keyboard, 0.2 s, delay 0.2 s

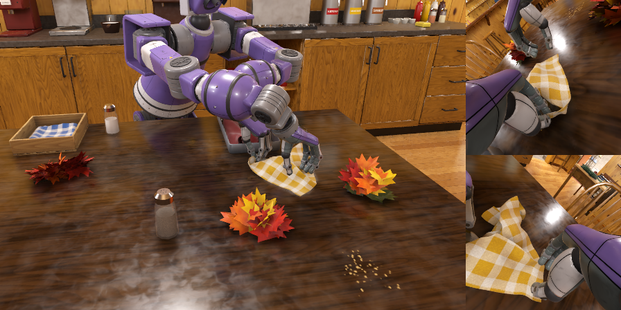R 167 446 835, 1 100 0, 86 -1 51, 31, tips 15 24 124, 21 70 125, 4 70 125, -13 71 122. L 67 477 968, 4 100 -2, -84 5 54, 0, tips 16 -45 122, 21 -58 126, 4 -55 124, -12 -52 122. Base. Camera 1258, 0 44 90, 100 0 0

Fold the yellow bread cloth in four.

R> a1 r4 w2 L> a2 r13 w10
